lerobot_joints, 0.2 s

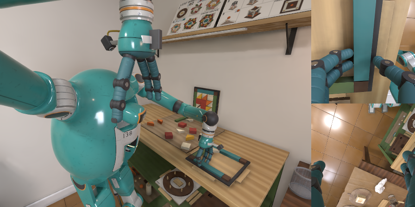R joints 122 84 -72 112 127 -108 -29, 327 -250 451, 0 0 -100, 0 100 0, 126, tips 0 -75 146, 12 74 147, -12 74 147. L joints 49 42 -41 97 -115 97 -68, 442 175 32, -6 -10 -99, -47 -88 12, 33, tips 0 25 146, 12 -25 147, -12 -25 147. Torso joints 482. Base. Camera 472 -506 534, -38 88 -28, 92 39 0
{"right_j1.pos": 122.2, "right_j2.pos": 84.4, "right_j3.pos": -71.5, "right_j4.pos": 111.7, "right_j5.pos": 127.4, "right_j6.pos": -108.3, "right_j7.pos": -28.7, "right_grip.pos": 100, "right_thumb_x.pos": 0.0, "right_thumb_y.pos": -74.9, "right_thumb_z.pos": 145.6, "right_index_x.pos": 11.5, "right_index_y.pos": 73.6, "right_index_z.pos": 146.7, "right_middle_x.pos": -11.5, "right_middle_y.pos": 73.6, "right_middle_z.pos": 146.7, "left_j1.pos": 49.4, "left_j2.pos": 42.2, "left_j3.pos": -41.2, "left_j4.pos": 96.6, "left_j5.pos": -115.2, "left_j6.pos": 96.8, "left_j7.pos": -68.1, "left_grip.pos": 26, "left_thumb_x.pos": 0.0, "left_thumb_y.pos": 25.4, "left_thumb_z.pos": 145.5, "left_index_x.pos": 11.5, "left_index_y.pos": -24.6, "left_index_z.pos": 146.7, "left_middle_x.pos": -11.5, "left_middle_y.pos": -24.7, "left_middle_z.pos": 146.9, "t1.pos": 482.4, "forward.pos": 0.0, "left.pos": 0.0, "turn_left.pos": 0.0}

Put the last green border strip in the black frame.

{"right_j1.pos": 122.2, "right_j2.pos": 84.4, "right_j3.pos": -71.5, "right_j4.pos": 111.7, "right_j5.pos": 127.4, "right_j6.pos": -108.3, "right_j7.pos": -28.7, "right_grip.pos": 100, "right_thumb_x.pos": 0.0, "right_thumb_y.pos": -74.9, "right_thumb_z.pos": 145.6, "right_index_x.pos": 11.5, "right_index_y.pos": 73.6, "right_index_z.pos": 146.8, "right_middle_x.pos": -11.5, "right_middle_y.pos": 73.6, "right_middle_z.pos": 146.8, "left_j1.pos": 50.8, "left_j2.pos": 43.3, "left_j3.pos": -40.2, "left_j4.pos": 98.1, "left_j5.pos": -113.2, "left_j6.pos": 98.8, "left_j7.pos": -67.1, "left_grip.pos": 26, "left_thumb_x.pos": 0.0, "left_thumb_y.pos": 25.9, "left_thumb_z.pos": 145.4, "left_index_x.pos": 11.5, "left_index_y.pos": -24.0, "left_index_z.pos": 146.6, "left_middle_x.pos": -11.5, "left_middle_y.pos": -25.0, "left_middle_z.pos": 146.8, "t1.pos": 482.5, "forward.pos": 0.0, "left.pos": -0.1, "turn_left.pos": 0.0}
